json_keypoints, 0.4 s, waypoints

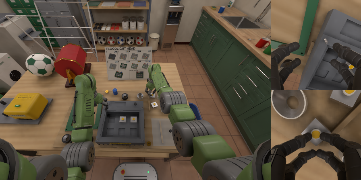R 666 -128 42, 0 0 -100, -65 76 0, 13, tips 18 -14 146, 18 15 146, -18 7 144, -18 -7 144. L 460 238 147, 0 0 -100, 34 -94 0, 62, tips 18 39 147, 18 -39 146, -18 -39 147, -18 39 147. Base. Head 0 52. Camera 109 1 787, 62 0 -79, 0 -100 0
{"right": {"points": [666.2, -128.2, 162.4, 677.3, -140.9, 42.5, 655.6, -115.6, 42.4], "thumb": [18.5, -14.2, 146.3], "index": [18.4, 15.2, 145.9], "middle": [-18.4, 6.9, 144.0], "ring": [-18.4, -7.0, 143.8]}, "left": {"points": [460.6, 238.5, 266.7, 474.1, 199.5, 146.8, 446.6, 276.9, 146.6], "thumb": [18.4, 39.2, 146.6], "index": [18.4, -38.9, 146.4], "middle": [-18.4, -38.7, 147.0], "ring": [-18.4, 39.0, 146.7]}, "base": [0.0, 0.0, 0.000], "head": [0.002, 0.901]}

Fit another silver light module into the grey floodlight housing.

{"right": {"points": [670.9, -140.1, 159.5, 678.3, -147.8, 39.5, 664.6, -131.9, 39.5], "thumb": [18.5, -9.6, 144.7], "index": [18.4, 8.6, 144.0], "middle": [-18.4, 5.0, 143.3], "ring": [-18.4, -5.1, 143.2]}, "left": {"points": [460.9, 238.6, 266.5, 473.9, 199.5, 146.6, 447.5, 277.2, 146.5], "thumb": [18.4, 39.5, 146.3], "index": [18.4, -39.3, 146.8], "middle": [-18.4, -38.6, 147.1], "ring": [-18.4, 38.6, 146.0]}, "base": [0.2, 0.3, 0.000]}
